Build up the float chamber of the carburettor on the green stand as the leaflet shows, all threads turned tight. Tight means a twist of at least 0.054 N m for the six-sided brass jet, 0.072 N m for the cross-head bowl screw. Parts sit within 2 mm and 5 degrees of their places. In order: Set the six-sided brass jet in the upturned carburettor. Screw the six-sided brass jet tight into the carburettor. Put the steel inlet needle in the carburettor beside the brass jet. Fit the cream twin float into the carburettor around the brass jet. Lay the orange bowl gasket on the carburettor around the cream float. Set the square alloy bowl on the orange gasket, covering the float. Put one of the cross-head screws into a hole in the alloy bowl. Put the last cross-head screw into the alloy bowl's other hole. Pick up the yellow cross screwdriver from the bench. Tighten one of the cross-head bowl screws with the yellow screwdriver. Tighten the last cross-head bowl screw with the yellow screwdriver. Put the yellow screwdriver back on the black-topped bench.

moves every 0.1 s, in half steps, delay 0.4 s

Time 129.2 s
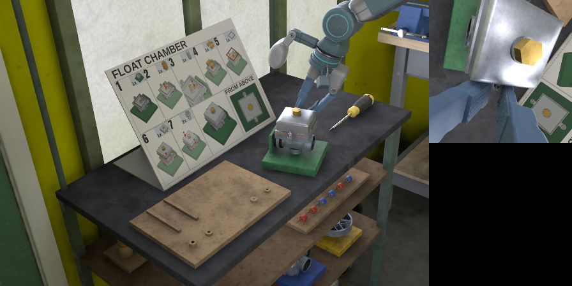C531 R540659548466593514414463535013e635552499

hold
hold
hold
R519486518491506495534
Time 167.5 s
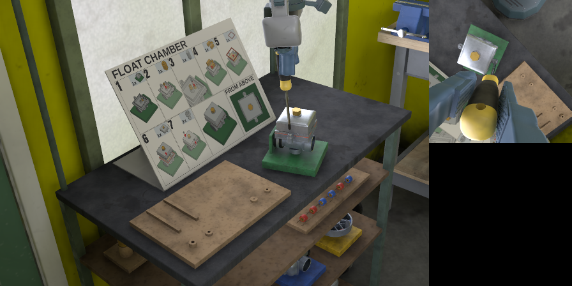C531 R531619518500600500496500400032e623555495

R515498509500386500500
R514502511500388500500
R509504511500406500500
R506504508502432499500
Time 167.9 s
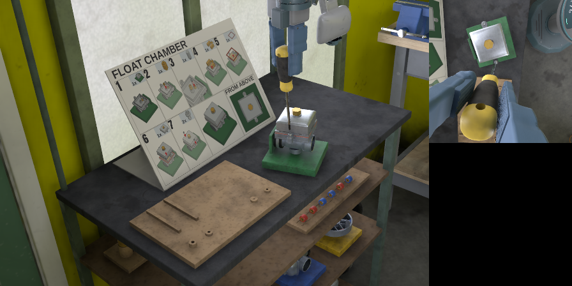C531 R534619519500600500573500431032e626554495

R504504505502464499500
R503502501
hold
R502498499499500503500
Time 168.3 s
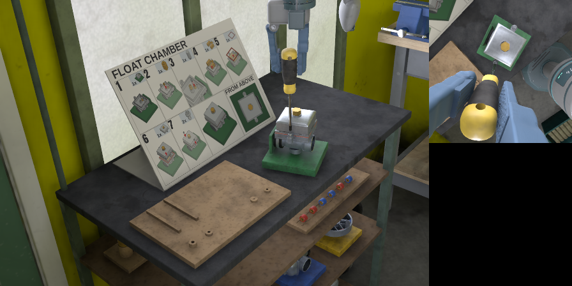C531 R536620521500600500600500493032e627554495

hold
hold
R505496502
hold
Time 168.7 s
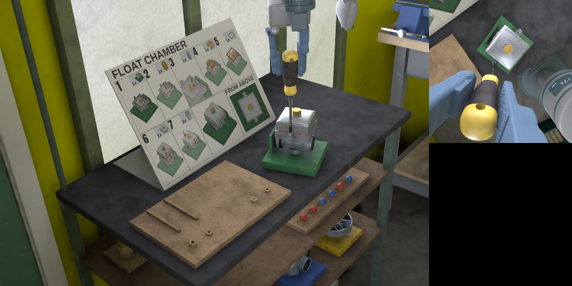C531 R536620521500600500600500498032e627554495

R503500503
R503504501
R502506499
R504504498500502500500
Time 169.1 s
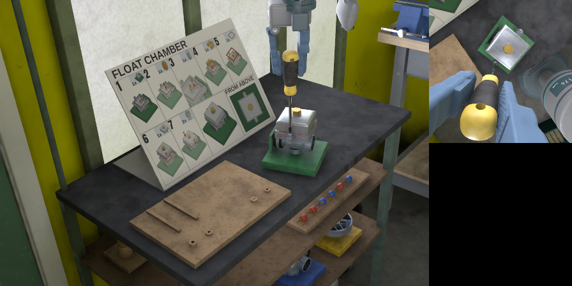C531 R536620521500600500600500498032e628554495

R503502497500522500500
R502500495500550500500
R498500490501580497500
R495500489501602497500
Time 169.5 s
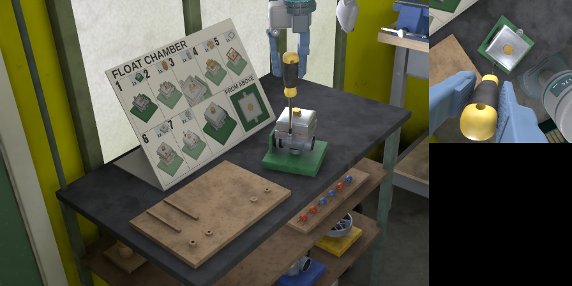C531 R536622521500600500600500498032e628554495

R491500491500614500500
R490500491500616500500
R489500494500616500500
R488500497500616500500
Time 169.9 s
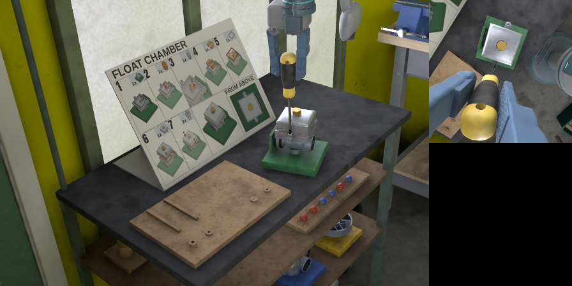C531 R535622519500600500578500438032e627554495

R487500501501616502500
R487500506500616500500
R488500507500616500500
R491500510501616502500
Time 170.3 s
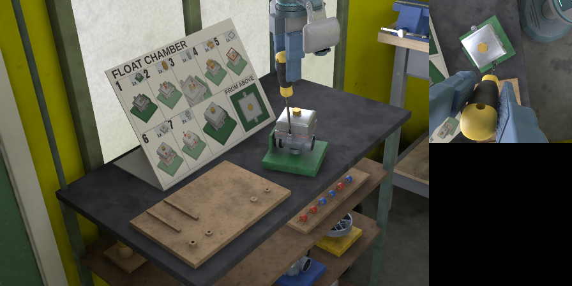C531 R532622518500600500504500400032e624555495

R494500511501616502500
R498500514501616502500
R498500516502616499500
R503500516502616499500
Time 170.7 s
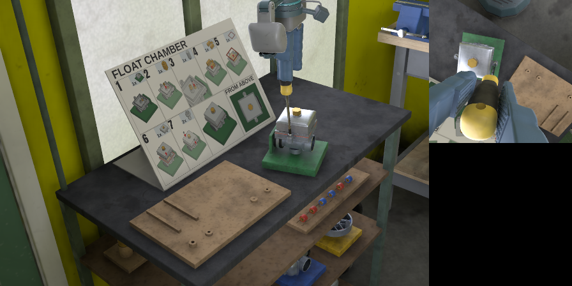C531 R529622519501600500435500424032e621556496

R506500515503616501500
R511500515503616501500
R512500512502616499500
R514500511502616499500
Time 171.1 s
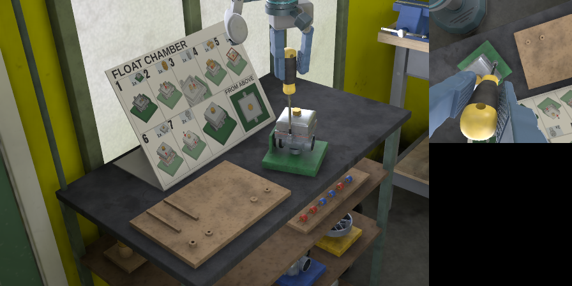C531 R528622523500600499401500510032e619557498

R515500509502614499500
R518500505502612499500
R514500502502592499500
R512500501502566499500
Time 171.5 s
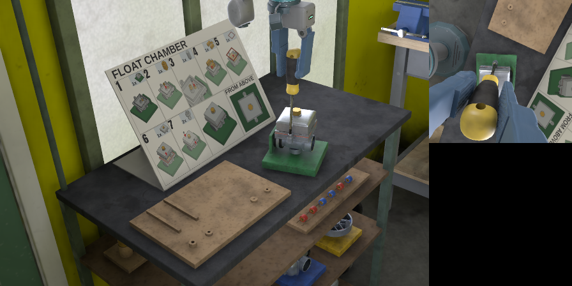C531 R530622525500600499434500575032e621556498

R507500501502536499500
hold
hold
hold
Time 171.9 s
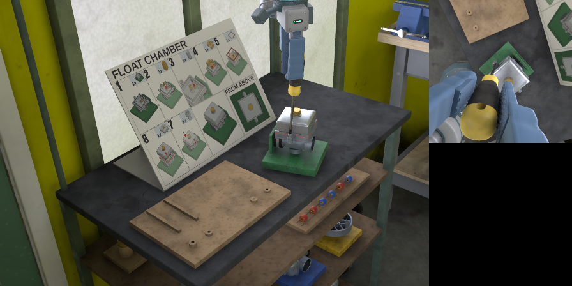C531 R533622526500600499499501600032e623555498

R503492501
R503486501502496499500
R500480500502476499500
R497482499500450500500
R493486499498420501500
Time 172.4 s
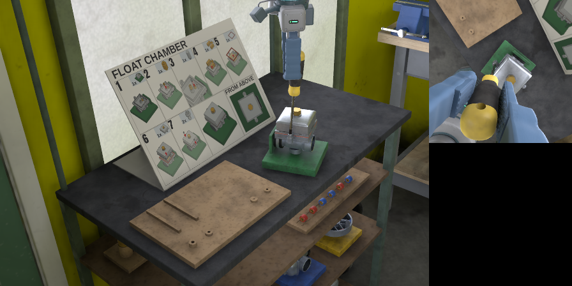C531 R533622526500600499502501600032e623555498

R488490497498398501500
R488494492498386501500
R491498489500384500500
R493496488499386503500
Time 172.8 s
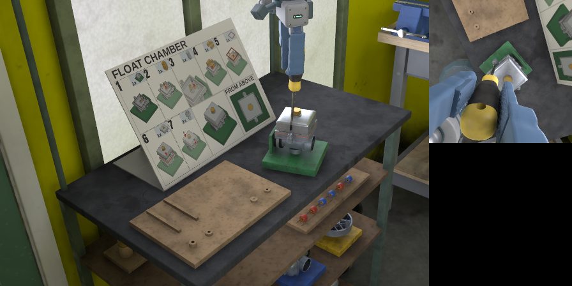C531 R531619526500600500458500591032e622556498

R496496486498386501500
R499496487498384501500
R502498484500384500500
R506498484500384500500
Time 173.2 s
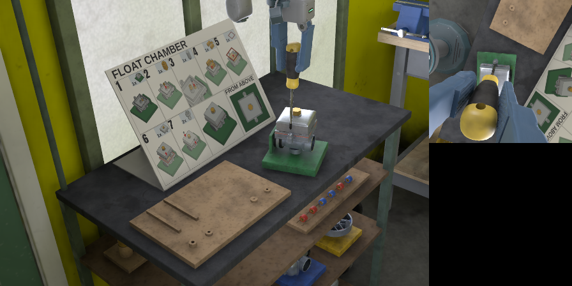C531 R529618523500600500404500529032e620556498

R509496485500384500500
R510496489498384501500
R513498490497384499500
R516498491499384498500
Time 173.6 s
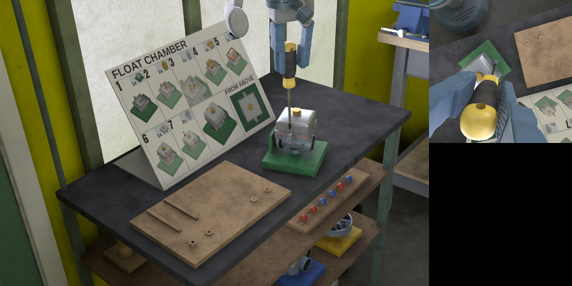C531 R529619520500600500416500446032e621556497

R517496495500384500500
R519496498500386500500
R519496503500386500500
R518498505500384500500
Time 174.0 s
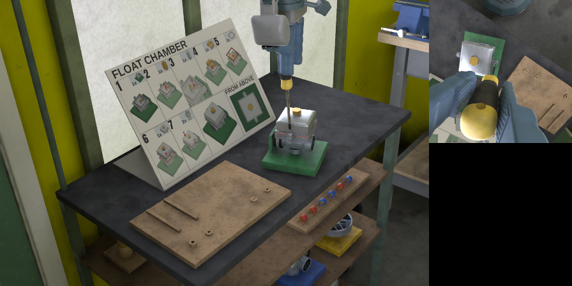C531 R531619518500600500475500403032e623555496

R517498508500384500500
R515500509500384500500
R511500510500388500500
R507502512500408500500
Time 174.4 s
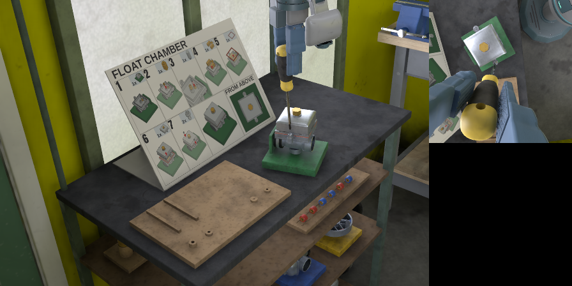C531 R534618518500600500557500418032e626554495

R506504508500434500500
R504504505502464499500
R503502501
R502500499500498500500
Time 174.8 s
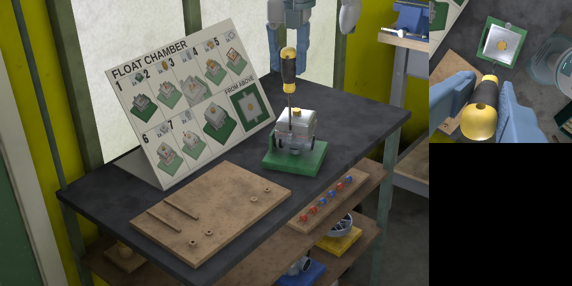C531 R536619521500600500598500482032e627554495

hold
hold
R503498501
R503500501
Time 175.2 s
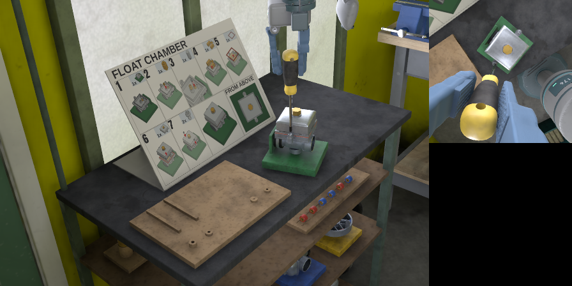C531 R536620521500600500600500498032e627554495

R503502501501498502500
R503504501
R503504501
R502504499500504500500
R501504497500524500500
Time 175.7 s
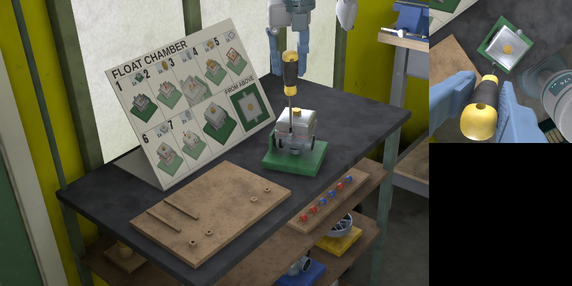C531 R536621521500600500600500499032e627554496

R499502494500550500500
R498500490500580500500
R495500489500604500500
R493500488500614500500
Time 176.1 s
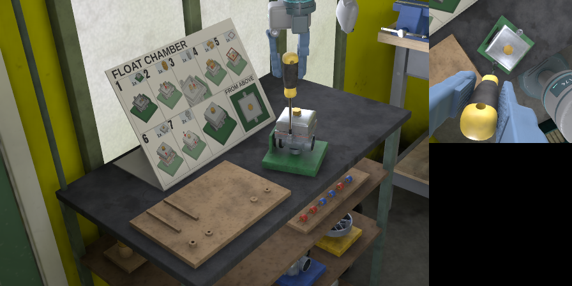C531 R536622521500600500600500492032e627554495

R490502491500616500500
R488502492501616502500
R488502497501618502500
R487502499501618502500
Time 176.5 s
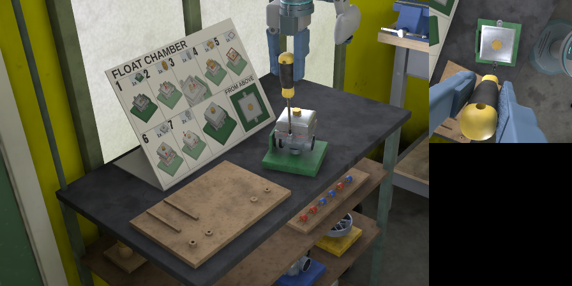C531 R534622519500600500564500423032e626554495

R486502504501616502500
R488502507501616502500
R490500511501618502500
R492502512501618502500
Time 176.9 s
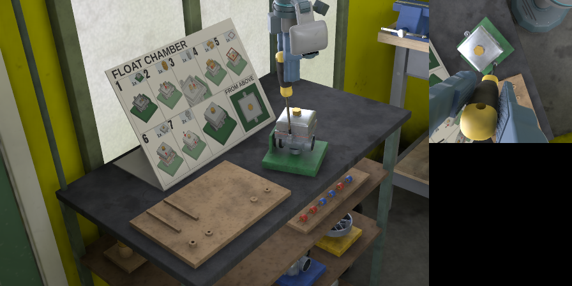C531 R531622518501600500494500400032e623555495

R495502513501616502500
R498502514501616502500
R500502515503618501500
R505502515503618501500
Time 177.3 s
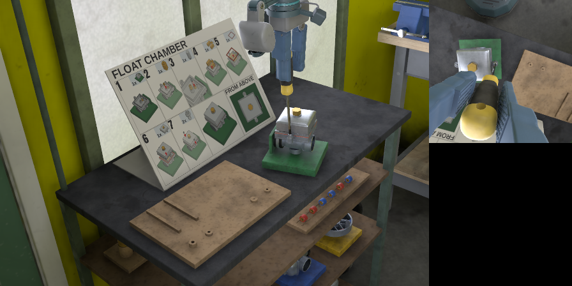C531 R528622520501600500414501448032e620556497

R506502515503616501500
R510502513503616501500
R514502511503618501500
R517502508503618501500
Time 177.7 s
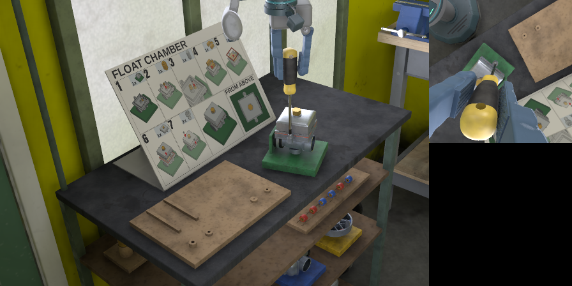C531 R528622524501600499405501531032e619557498

R516502506503612501500
R512502503502592499500
R510502502502568499500
R507502501503538501500
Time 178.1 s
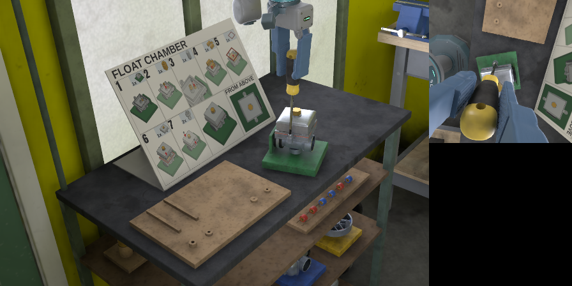C531 R531622526500600499451501587032e621556498

R504502500503514501500
hold
hold
R503494501
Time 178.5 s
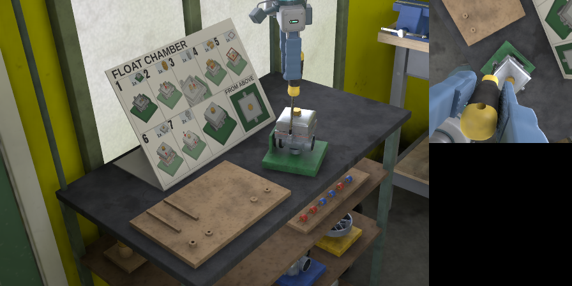C531 R533622526500600499500501600032e623555498

R503486501503496501500
R500480500503476501500
R497480499500450500500
R492486497500420500500
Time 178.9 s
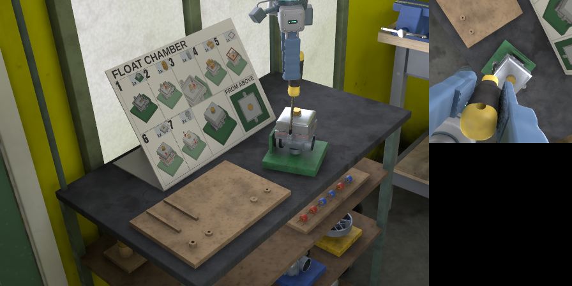C531 R532622526500600499501501600032e623556498

R488492497498398501500
R488496492498388501500
R489496490498386501500
R494496487498384501500
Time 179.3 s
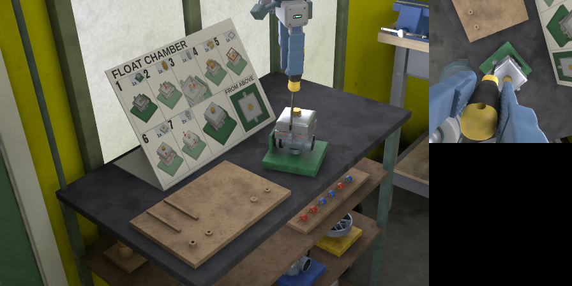C531 R531619526500600500458500591032e622556498

R498496486500384500500
R500498485500384500500
R502498484498384501500
R504498485498386501500
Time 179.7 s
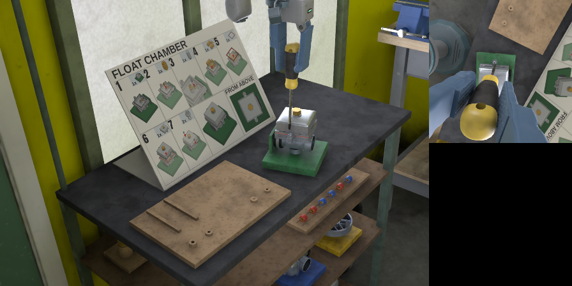C531 R528619523500600500404500528032e620557498

R509496485498386501500
R512496488500384500500
R515496489500384500500
R516498493499384498500
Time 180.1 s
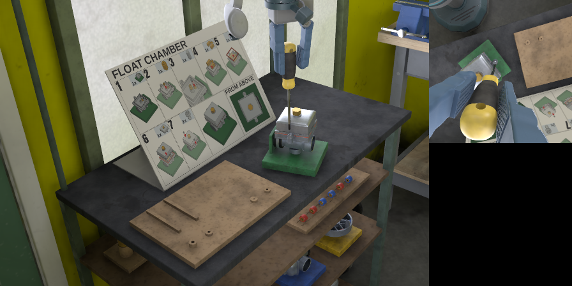C531 R528619520500600500415500447032e620556497

R518498496499384498500
R517496499498384501500
R519496503498384501500
R518496505500384500500
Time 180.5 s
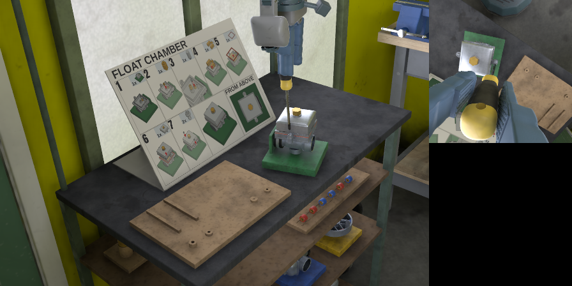C531 R531619518500600500475500403032e623555496

R517498508502384499500
R516500511500384500500
R512500512500388500500
R507502512500408500500
